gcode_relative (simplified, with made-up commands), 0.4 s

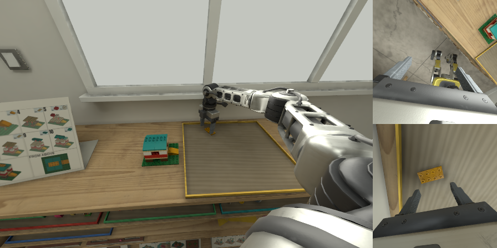R 514 -442 48, 0 0 -100, -100 8 0, 74. L 338 221 397, 0 0 -100, 0 -100 0, 110. Base. Head -33 35. Camera 114 -48 457, 69 -45 -57, -54 -84 0

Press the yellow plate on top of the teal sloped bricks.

T1 G91 G1 X1.4 Y-8.2 Z-3.2 A0.2 B0.2 C2.2 S74.4
